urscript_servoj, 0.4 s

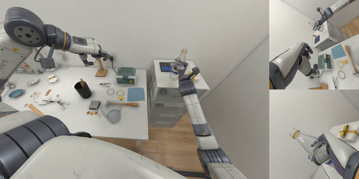R joints 33 9 -31 93 -14 -29 126, 712 -11 305, 59 80 5, 80 -59 2, 24, tips 14 13 123, 21 60 128, 3 43 123, -12 51 120, -28 64 109. L joints 149 100 -112 135 -82 71 166, 400 328 397, 40 12 -91, -63 76 -17, 27, tips 16 -18 107, 16 -77 108, 6 -44 74, -10 -40 66, -21 -39 60. Torso joints 675. Base. Camera 122 30 634, 60 25 -76, 39 -92 0
servoj([0.5719, 0.1543, -0.5378, 1.6309, -0.2523, -0.5133, 2.1997]) # right
rq_move(192) # right
set_thumb([0.014, 0.013, 0.123]) # right
set_index([0.021, 0.060, 0.128]) # right
set_middle([0.003, 0.043, 0.123]) # right
set_ring([-0.012, 0.051, 0.120]) # right
set_little([-0.028, 0.064, 0.109]) # right
servoj([2.6014, 1.7388, -1.9543, 2.3534, -1.4280, 1.2451, 2.8916]) # left
rq_move(182) # left
set_thumb([0.016, -0.018, 0.107]) # left
set_index([0.016, -0.077, 0.108]) # left
set_middle([0.006, -0.044, 0.074]) # left
set_ring([-0.010, -0.040, 0.066]) # left
set_little([-0.021, -0.039, 0.060]) # left
set_torso([0.675])
set_base([0.000, 0.000, 0.0000])

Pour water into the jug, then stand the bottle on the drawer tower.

servoj([0.6224, 0.0391, -0.4967, 1.3654, -0.3538, -0.3476, 2.2366]) # right
rq_move(233) # right
set_thumb([0.019, 0.047, 0.116]) # right
set_index([0.019, 0.030, 0.116]) # right
set_middle([0.005, 0.038, 0.121]) # right
servoj([2.6026, 1.7401, -1.9528, 2.3540, -1.4262, 1.2465, 2.8913]) # left
set_base([0.000, 0.000, -0.0002])
